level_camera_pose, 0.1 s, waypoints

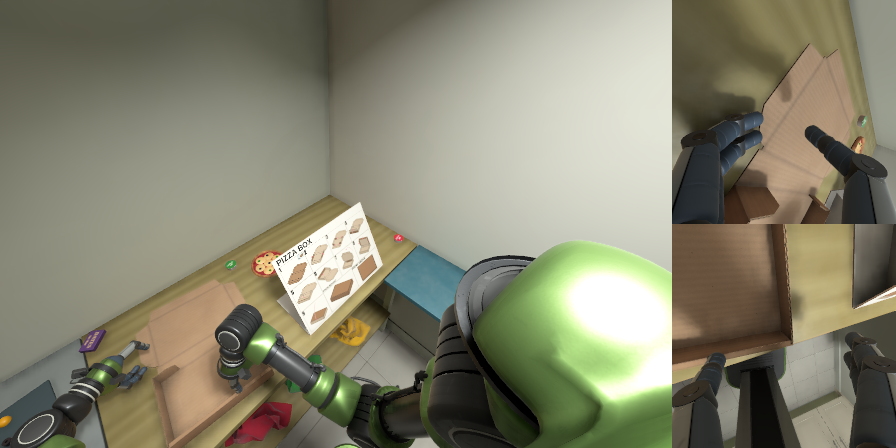R -208 751 246, 23 96 18, 74 -29 61, 126, tips 0 -75 145, 12 74 147, -12 74 147. L -586 797 285, 2 77 63, 16 -63 76, 46, tips 0 32 145, 12 -31 146, -12 -31 146. Base. Head -33 41. Camera 1699, 0 66 75, 100 0 0
R448688311523596518574471561126t500500500i500500500m500500500 L353699321502577563516437576046t500500500i500500500m500500500 B500500500 E500500

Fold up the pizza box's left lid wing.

R450693312523596518574471561125m500499499 L353700321502577563516437576046t500501500m500499500
